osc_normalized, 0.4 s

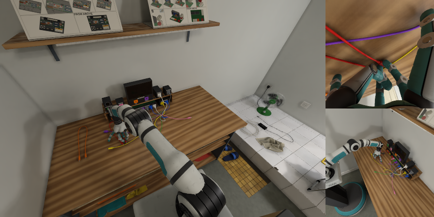R 661 199 14, -32 -2 -95, -95 -7 32, 25, tips 0 28 100, 111 -36 130, 10 11 148, -11 15 149, -110 -35 131. Base. Camera 20 155 865, 67 -30 -68, -41 -91 0

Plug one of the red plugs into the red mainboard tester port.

[-0.002, 0.005, 0.011, 0.000, 0.000, 0.000, 0.88, 0.000, 0.000, 0.000, 0.000, 0.000, 0.000, 0.000, 0.000, 0.000, 0.008, -0.003, -0.004, 0.000, 0.000, 0.000, 0.000, 0.000, 0.000]
